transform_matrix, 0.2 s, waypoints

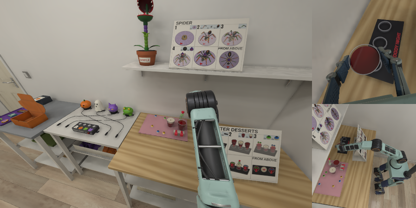R 717 -237 146, 28 -66 -70, -91 -41 1, 73. Base. Head 5 31. Camera 10 142 697, 85 7 -52, 9 -100 0
matrix: 0.290 -0.914 0.284 0.717 -0.637 -0.405 -0.656 -0.237 0.714 0.009 -0.700 0.146; gripper: 0.073
base: 0.000 0.000 0.000
head: 0.086 0.543

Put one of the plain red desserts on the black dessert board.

matrix: 0.261 -0.928 0.267 0.724 -0.641 -0.373 -0.671 -0.330 0.722 0.004 -0.692 0.124; gripper: 0.065
head: 0.085 0.541
